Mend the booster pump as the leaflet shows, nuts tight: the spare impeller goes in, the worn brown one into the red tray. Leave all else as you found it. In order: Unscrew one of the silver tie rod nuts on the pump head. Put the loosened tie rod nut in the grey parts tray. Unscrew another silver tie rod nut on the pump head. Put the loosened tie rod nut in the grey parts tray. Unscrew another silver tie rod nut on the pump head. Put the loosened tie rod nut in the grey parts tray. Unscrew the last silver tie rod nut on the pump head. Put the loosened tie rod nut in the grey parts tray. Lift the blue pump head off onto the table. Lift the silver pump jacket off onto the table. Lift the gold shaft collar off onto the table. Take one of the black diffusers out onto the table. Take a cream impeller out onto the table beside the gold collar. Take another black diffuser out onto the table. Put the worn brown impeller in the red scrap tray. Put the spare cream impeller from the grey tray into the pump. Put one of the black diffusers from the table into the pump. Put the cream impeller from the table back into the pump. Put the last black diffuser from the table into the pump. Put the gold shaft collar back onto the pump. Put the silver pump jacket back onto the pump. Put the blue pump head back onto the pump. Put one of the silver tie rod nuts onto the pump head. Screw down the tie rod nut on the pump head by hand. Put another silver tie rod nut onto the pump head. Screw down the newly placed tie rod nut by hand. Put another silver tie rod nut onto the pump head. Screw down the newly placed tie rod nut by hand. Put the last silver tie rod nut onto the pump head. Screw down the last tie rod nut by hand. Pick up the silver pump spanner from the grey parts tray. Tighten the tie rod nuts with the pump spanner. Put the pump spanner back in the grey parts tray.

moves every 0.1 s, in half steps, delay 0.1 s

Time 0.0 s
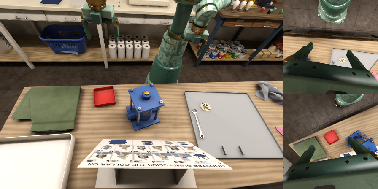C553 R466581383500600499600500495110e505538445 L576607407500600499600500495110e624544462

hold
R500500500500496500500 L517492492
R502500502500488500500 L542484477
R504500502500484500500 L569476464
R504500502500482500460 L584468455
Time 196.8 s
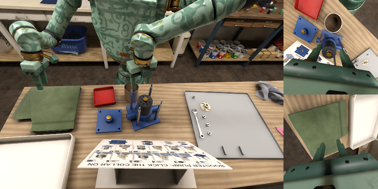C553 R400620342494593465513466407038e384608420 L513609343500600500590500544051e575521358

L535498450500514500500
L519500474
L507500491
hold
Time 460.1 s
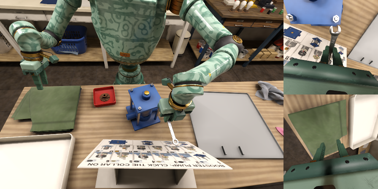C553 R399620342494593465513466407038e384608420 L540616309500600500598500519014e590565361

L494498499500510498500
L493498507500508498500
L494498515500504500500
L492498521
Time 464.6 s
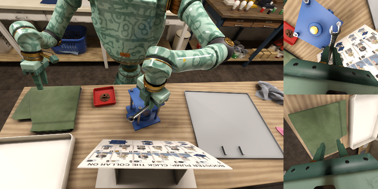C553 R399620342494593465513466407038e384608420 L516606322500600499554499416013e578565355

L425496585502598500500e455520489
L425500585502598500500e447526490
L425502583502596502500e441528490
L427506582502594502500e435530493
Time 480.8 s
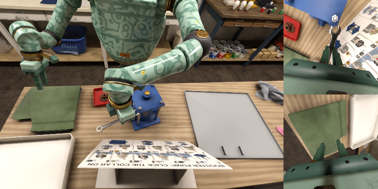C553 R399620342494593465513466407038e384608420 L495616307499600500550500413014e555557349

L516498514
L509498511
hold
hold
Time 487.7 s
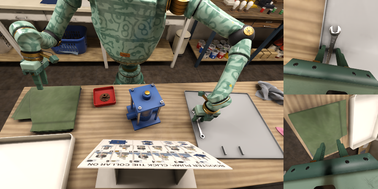C553 R400620342494593465513466407038e384609420 L595657330500600500600500503035e617565389

L500416502
L498410502
L500406500
L500404500
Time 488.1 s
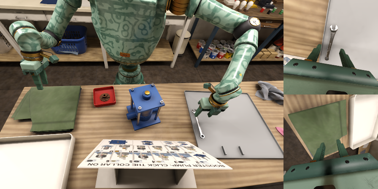C553 R399620342494593465513466407038e384608420 L595639331500600499600500503061e620558394

L500408500
L500416500
L500432500
L500452500
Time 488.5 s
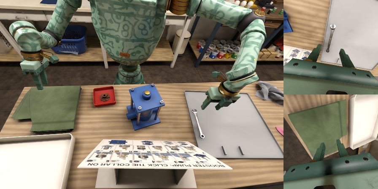C553 R399620342494593465513466407038e384608420 L595621331500600499600500503061e622554397

L500474500
hold
hold
hold
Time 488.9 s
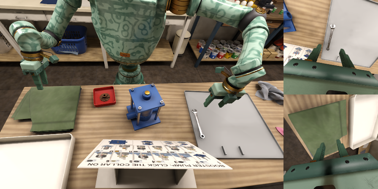C553 R400620342494593465513466407038e384608420 L595618330500600500600500503061e622553397

hold
hold
hold
hold
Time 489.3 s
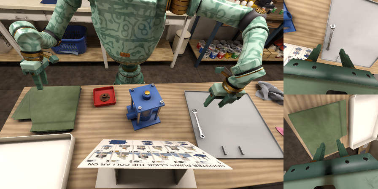C553 R400620342494593465513466407038e384608420 L595618331500600500600500503061e622553397

hold
hold
hold
hold
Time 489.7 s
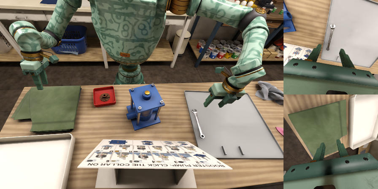C553 R400620342494593465513466407038e384608420 L595618331500600500600500503061e622553397

done
